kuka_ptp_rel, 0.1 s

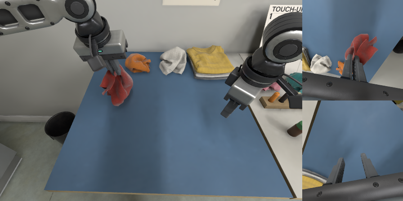R joints 88 61 -88 127 85 -89 21, 365 -220 221, 9 0 -100, -71 71 -6, 40. L joints 95 39 -89 108 83 -81 68, 468 105 268, 26 -12 -96, 5 99 -11, 4. Torso joints 438. Base. Head 0 50. Camera 117 0 547, 64 0 -77, 0 -100 0

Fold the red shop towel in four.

R: PTP_REL {A1 -0.05, A2 -0.02, A3 -0.04, A4 0.02, A5 -0.08, A6 0.04, A7 0.05}
L: PTP_REL {A1 0.94, A2 0.05, A3 1.76, A4 0.52, A5 0.03, A6 0.51, A7 0.47}
L: GRIP(3.2)
